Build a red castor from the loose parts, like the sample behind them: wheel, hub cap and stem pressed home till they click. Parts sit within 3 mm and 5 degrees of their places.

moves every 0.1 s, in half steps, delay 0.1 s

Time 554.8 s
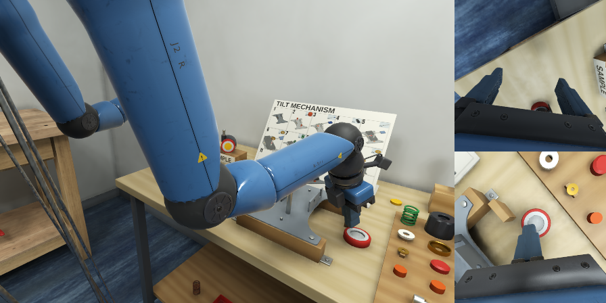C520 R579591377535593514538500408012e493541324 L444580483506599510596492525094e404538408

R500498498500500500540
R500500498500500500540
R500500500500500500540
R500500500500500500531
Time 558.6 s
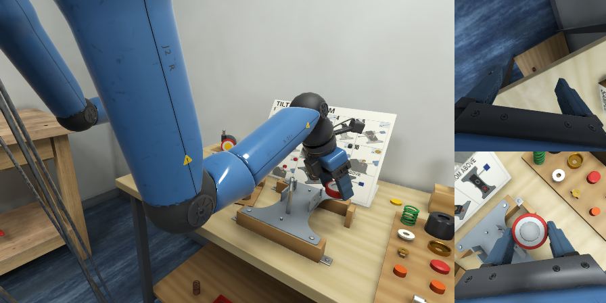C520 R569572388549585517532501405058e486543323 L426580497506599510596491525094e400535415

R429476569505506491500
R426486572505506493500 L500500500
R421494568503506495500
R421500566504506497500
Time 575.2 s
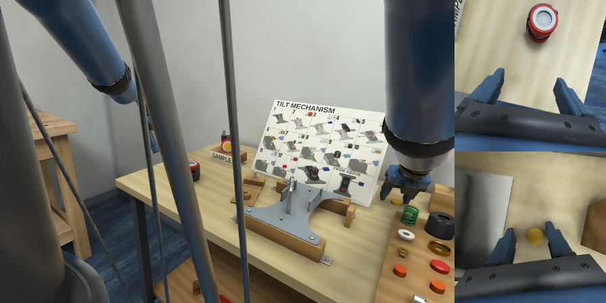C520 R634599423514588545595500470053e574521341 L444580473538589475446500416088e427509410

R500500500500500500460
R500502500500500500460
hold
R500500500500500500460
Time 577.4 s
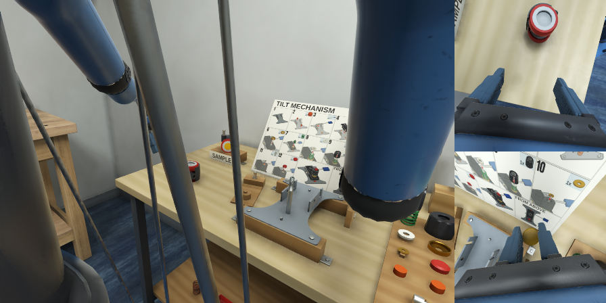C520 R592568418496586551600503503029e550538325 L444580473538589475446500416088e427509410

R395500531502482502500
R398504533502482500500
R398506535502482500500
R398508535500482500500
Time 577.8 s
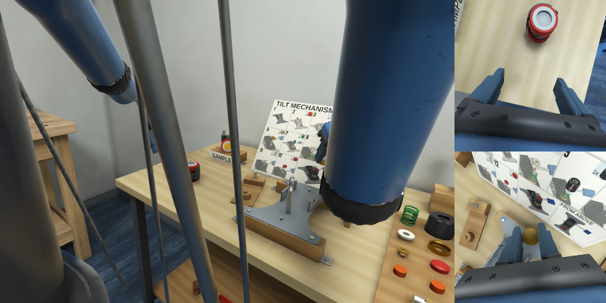C520 R571568425490586551599503515029e545539325 L444580473538589475446500416088e427509410

R398510535500482500500
R398512535502484500500
R400512535502484500500
R400512535500484498500
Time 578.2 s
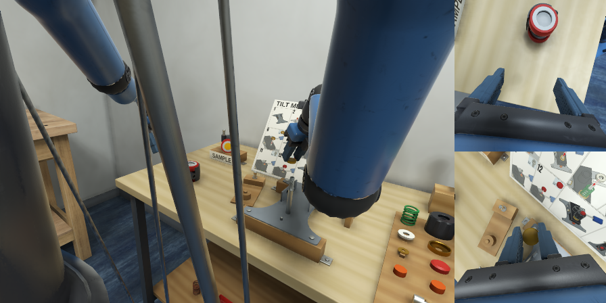C520 R549570433484586549596503527029e540538328 L444580473538589475446500416088e427509410

R400512533500484498500
R398512533500484498500
R399514531500484500500
R399514529500484500500
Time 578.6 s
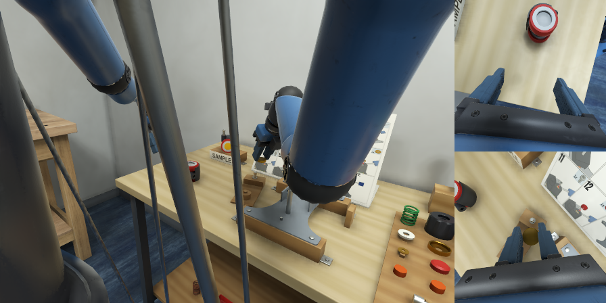C520 R526573440479586547592501539029e534536334 L444580473538589475446500416088e427509410

R399514529500484498500
R397512527500484498500
R397512525498484498500
R398512521498486498500
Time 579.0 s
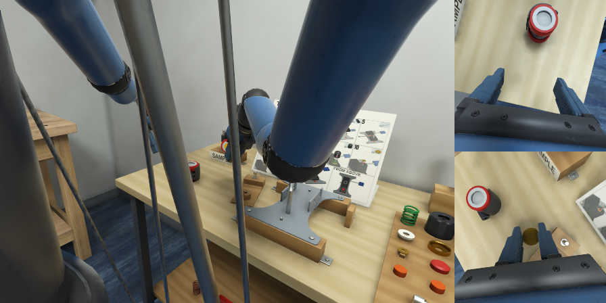C520 R503577447475587543587500550029e527532342 L444580473538589475446500416088e427509410

R400512519498486498500
R413510515498488498500
R433504510498490498500
R464502503
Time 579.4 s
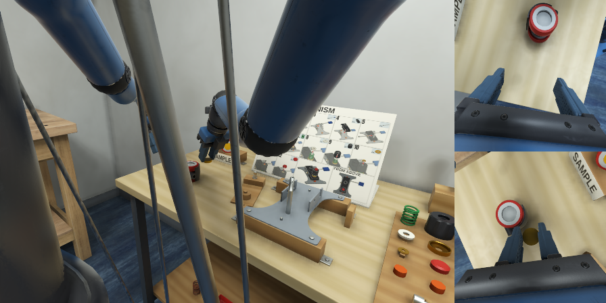C520 R482580451472588538581500559029e518524351 L444580473538589475446500416088e427509410

hold
hold
hold
hold
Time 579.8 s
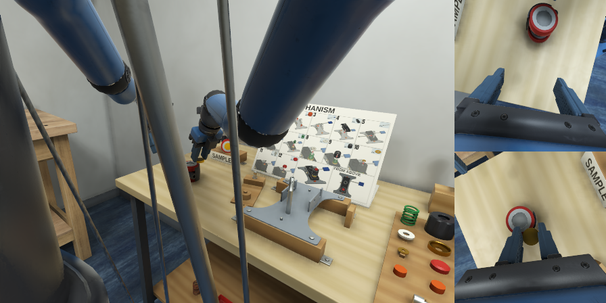C520 R477580452472588537579500561029e516522353 L444580473538589475446500416088e427509410

hold
hold
hold
R500498502
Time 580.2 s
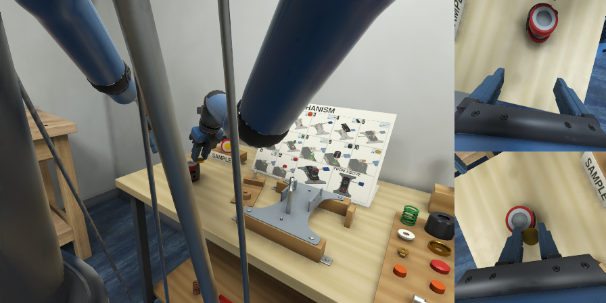C520 R477580452472588537579500561029e516522353 L444580473538589475446500416088e427509410

hold
hold
R500500498
R488502502
R469504511
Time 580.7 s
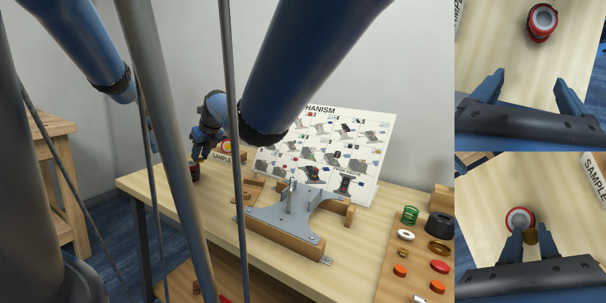C520 R477580452472588537580500561029e515522354 L444580473538589475446500416088e427509410

R458506516
R460510516
R471514510
R486516504
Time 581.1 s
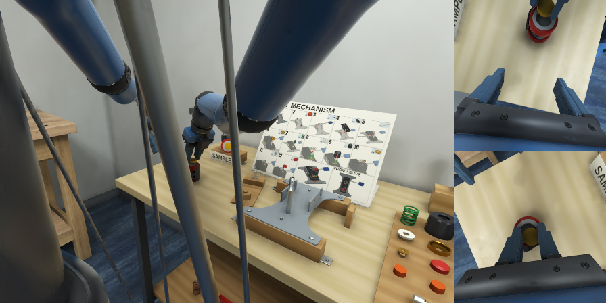C520 R469582455472588537580500561029e511516359 L444580473538589475446500416088e427509410

R498514500
hold
hold
hold
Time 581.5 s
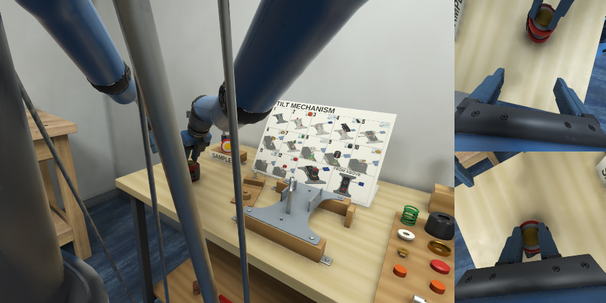C520 R468584456471588537579500561029e510514360 L444580473538589475446500416088e427509410

hold
R500498500500500500513
hold
hold
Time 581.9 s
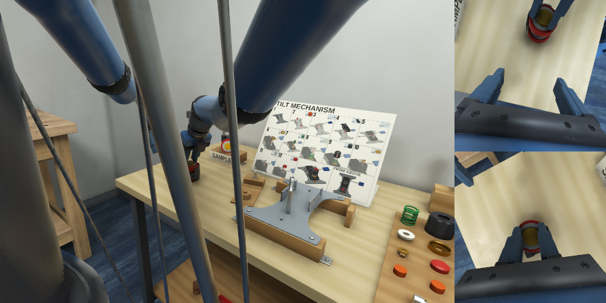C520 R468585456472588537579500561029e510514360 L444580473538589475446500416088e427509410

hold
hold
R500500500
R500494500
R498482502
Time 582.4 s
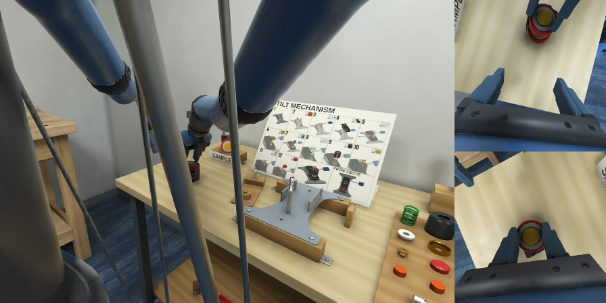C520 R468585456471588537579500561042e510514360 L444580473538589475446500416088e427509410

R496480503
hold
R500498500
R500500500500500500460
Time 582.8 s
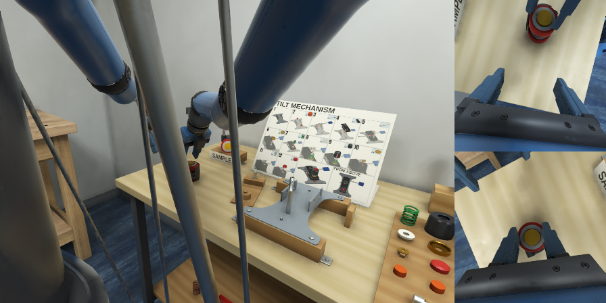C520 R467581456471588537580500561042e510514360 L444580473538589475446500416088e427509410

R500500500500500500460
R500500500500500500460
hold
R500498500500500500469
hold
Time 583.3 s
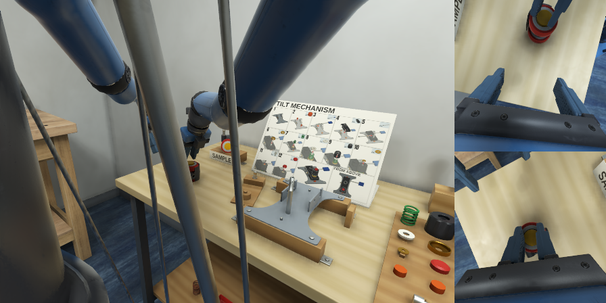C520 R467582457471588537580500561009e510514361 L444580473538589475446500416088e427509410

hold
hold
R500502498
R500508498
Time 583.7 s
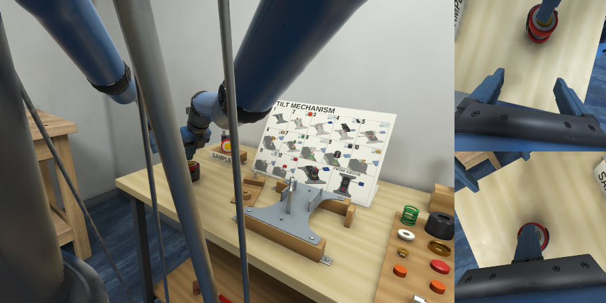C520 R467581457471588537580500561000e510514361 L444580473538589475446500416088e427509410

R500514498
R500514500
R502516500
R502522498
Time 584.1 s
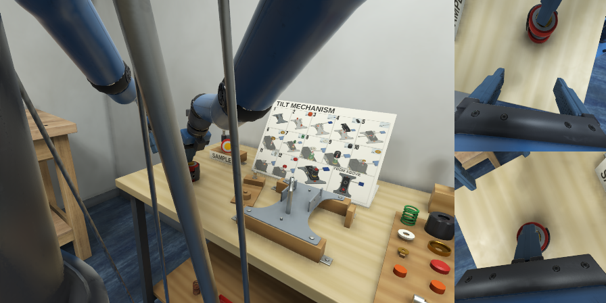C520 R467583457471588538579500561000e510513361 L444580473538589475446500416088e427509410

R502528498
R502536498
R502540498
R502542498
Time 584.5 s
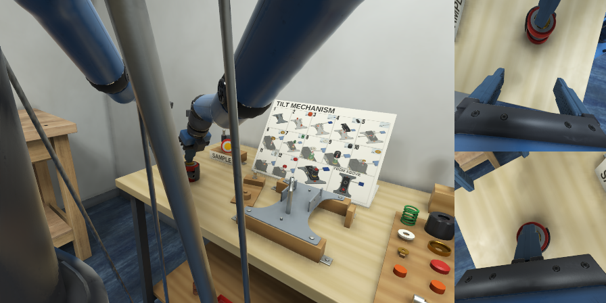C520 R467584457471588539579500561000e509511362 L444579472538589476446500416088e427509410

hold
hold
hold
hold
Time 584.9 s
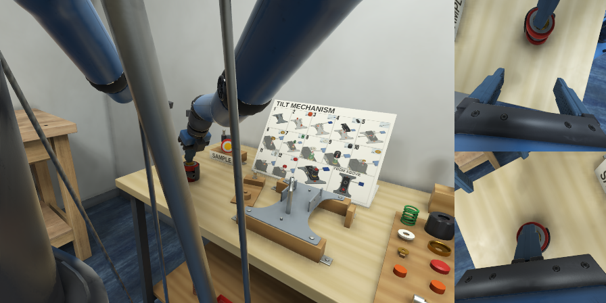C520 R467584457471587539579500561000e509511363 L444579472538589476446500416088e427509410

R503518495
R503494495497498496536
R510470497503490492500
R518448497510478484500
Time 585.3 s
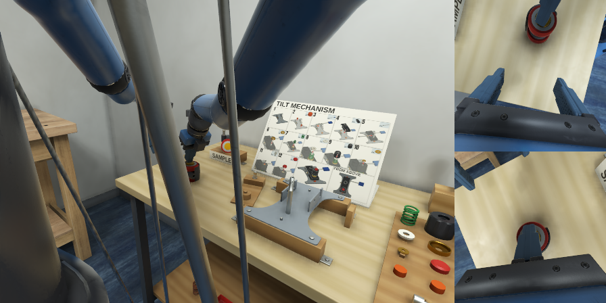C520 R467584456472588537579499561000e510513361 L444580473538589475446500416088e427509410

R533450489515464476500
R546462485519454467500 L505494491
R555474488519450463500 L520496485
R559482491517450461500 L539496474
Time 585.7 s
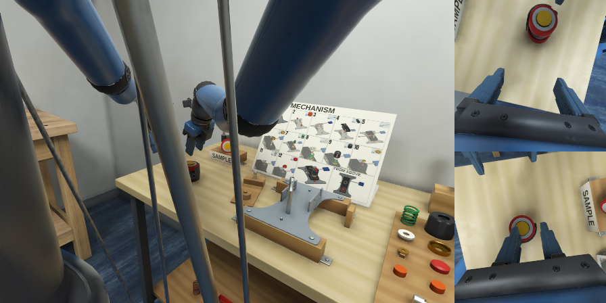C520 R476573454479589541555476580036e514521354 L445579472538589476446500416088e428511408

R561488491517450461500 L553492462
R563492487515448461500 L563488450
R562494485512448460500 L569488445
R562496485512450458500 L567494448
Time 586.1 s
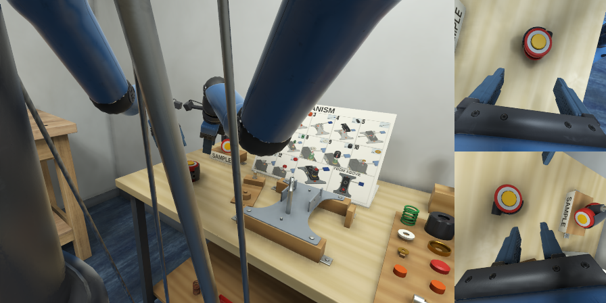C520 R487571453487588545516457589036e517526349 L455578465538589476446500416088e433521399

R563500487510450458500 L553508460
R561504489508450456500 L536520472
R561508489506450457500 L518516487
R561510489504450457500
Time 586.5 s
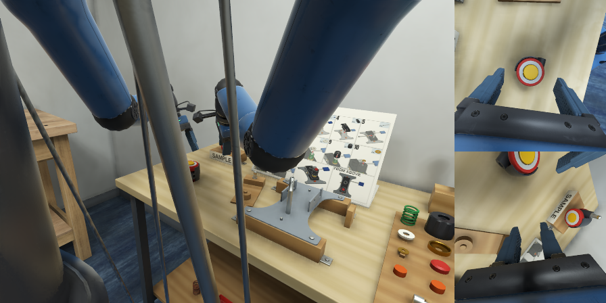C520 R503571449499587549462454580036e522531342 L468580455538589475446500416088e438528390

R561512487504450455500
R561516487502452455500
R557520488500452456500
R553524488500452456500
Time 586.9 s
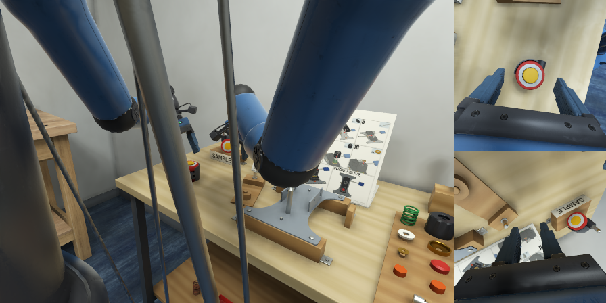C520 R515573447507585552426469560036e525534338 L468580455538589475446500416088e438528390

R545530489498456458500
R533528493497464464500
R518518495497480478500
R506506499499494492500
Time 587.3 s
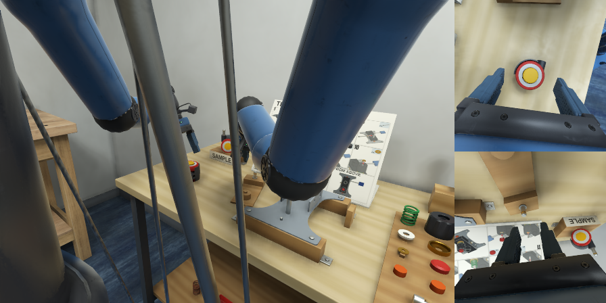C520 R525580445516582554405499531036e527536334 L468580455538589475446500416088e438528390

hold
hold
R503518510 L517510489
R507536517 L531522479
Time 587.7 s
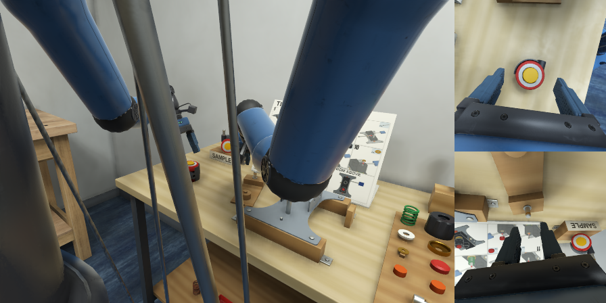C520 R526580445517582554405500530036e527536334 L468580455538589475446500416088e438528390

R508538513502502500500 L526530482500502502500
R503534506 L513532492
R500532502 L504532499
R498528500500500502464 L500532500
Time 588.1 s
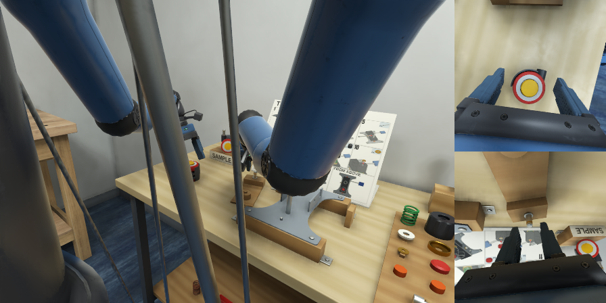C520 R527588448518582555405500531036e527535336 L473586452537589475445499416088e440529388

R498516500 L498532500
R500506500 L500532500
L500530500
L500528500
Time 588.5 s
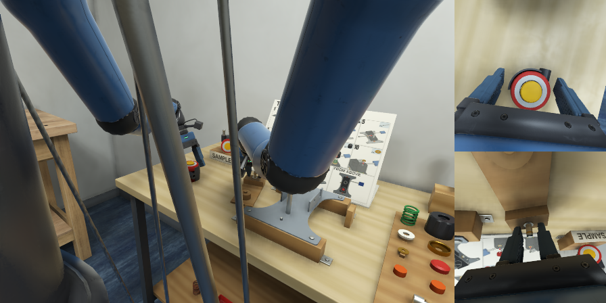C520 R527592448517582555405499531020e527535337 L473593452537589475445499416088e440529389

L500518500
hold
hold
L500498498500500500460
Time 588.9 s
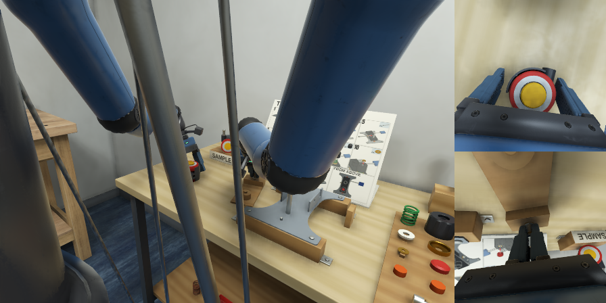C520 R527592448517582555405499531009e527535337 L473597453537589475445500416088e440528390

L500500498500500500460
L500500500500500500460
L500500500
L500500500500500500460
L500500498500500500490
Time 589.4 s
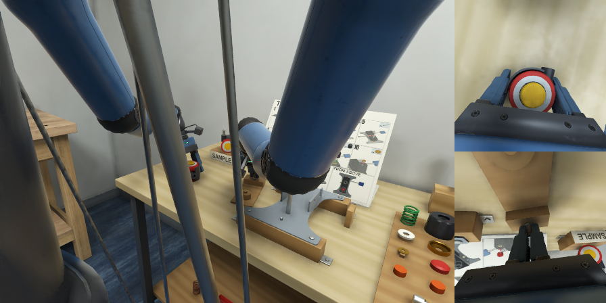C520 R527592448517582555405499531009e527535337 L473597453537589475445500416067e440528390

L500502498500500500490
L500502498500500500490
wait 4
R500474500
R498452498500500502500
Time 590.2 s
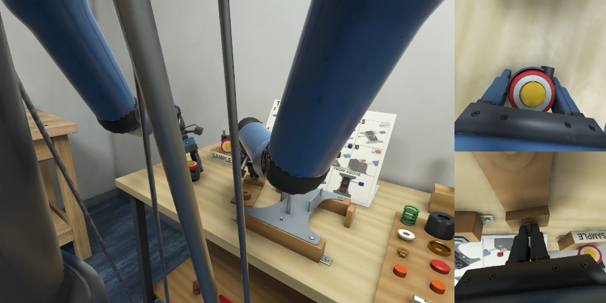C520 R527592448517582555405499531009e527535337 L473597452537589475445500416066e440528389

R489454496502510516500
R481468495507522531500
R472482490506528544500
R468492487505530548500
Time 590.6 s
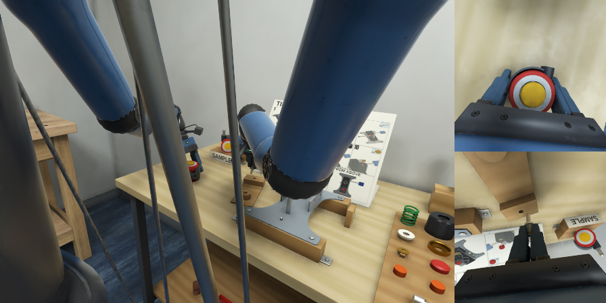C520 R524583447510582556410483541009e528536335 L473597452537589475445500416066e440528389

R466498487505532548500
R463502485501532548500
R463506483499530549500
R463508485497530547500
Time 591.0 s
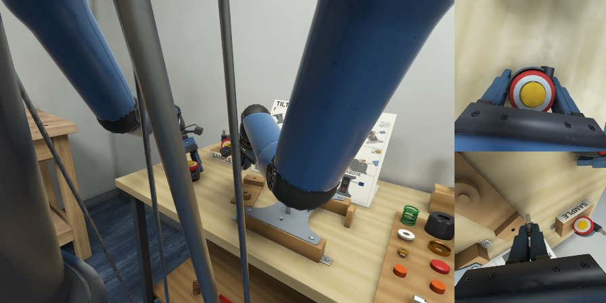C520 R516583443493582557435453559009e529538331 L473597452537589475445500416066e440528389

R463510485495530547500
R464510487493530548500
R464512487491530548500
R463514485489528548500
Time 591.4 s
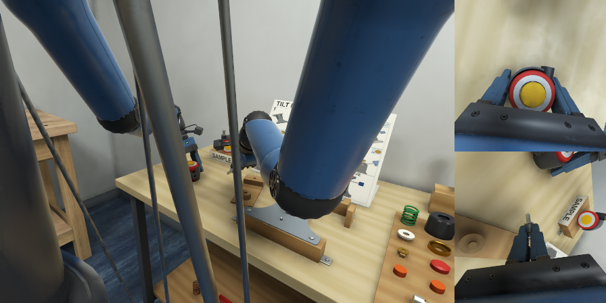C520 R508585440477579557471438573009e529539327 L473597452537589475445499416066e440528389

R464514487487528548500
R464514489485528549500
R464514489483526547500
R464516489480524545500
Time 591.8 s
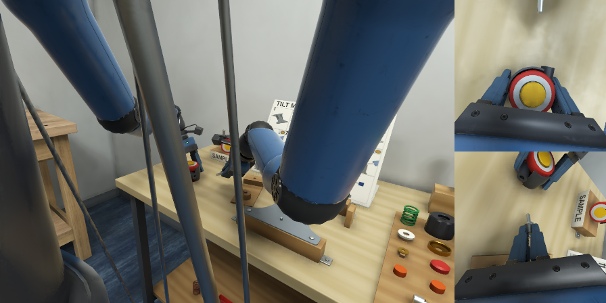C520 R500588438461573556511444582009e530540326 L473597452537589475445499416066e440528389

R465514493478524546500
R465514493476524546500
R465514495474522546500
R465516499472520544500
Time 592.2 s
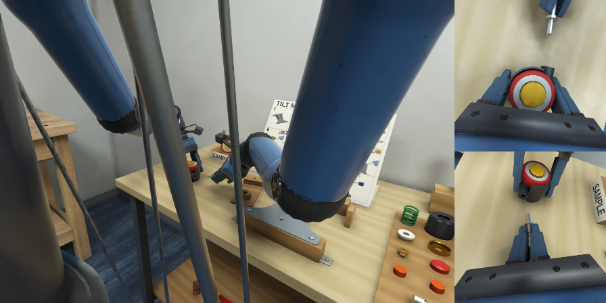C520 R492592436446566552543468585009e530539326 L473597452537589475445499416066e440528389

R468514501474520542500
R472512502477518536500
R482506501485508520500
R494500501495502507500
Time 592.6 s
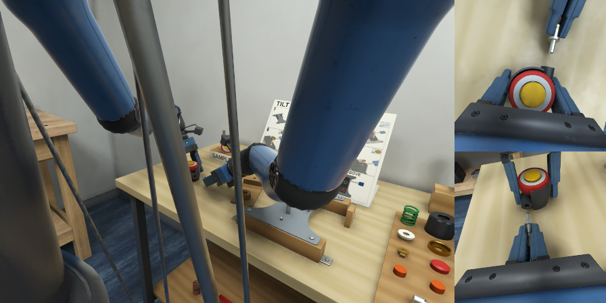C520 R485595436435558549559499581009e530538331 L473597452537589475445499416066e440528389

hold
hold
R493502507500496500500
R484502516502494500500
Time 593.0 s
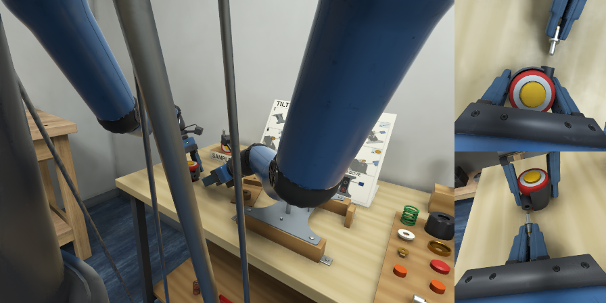C520 R485595436434558548559500581009e530537332 L473597452537589475445499416066e440528389

R484500516
R487500510500498500500
R487500508
R487498508
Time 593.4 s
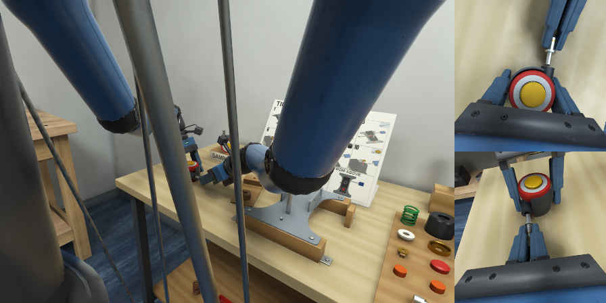C520 R482595439433558546557500582009e529535337 L473597452537589475445499416066e440528389

R485498510
R484498512
R485500510
R485500510
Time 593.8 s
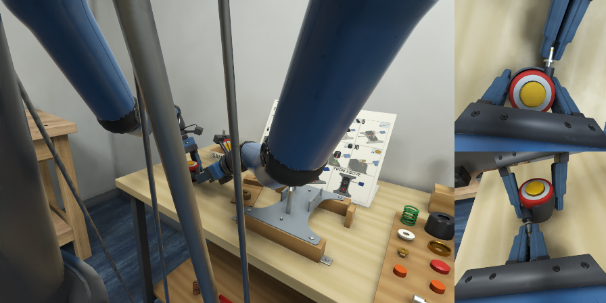C520 R478595442433558546557500582009e527533340 L472597452537589475445499416066e440528389

R485500510
R486498512
R480498515
R476498518
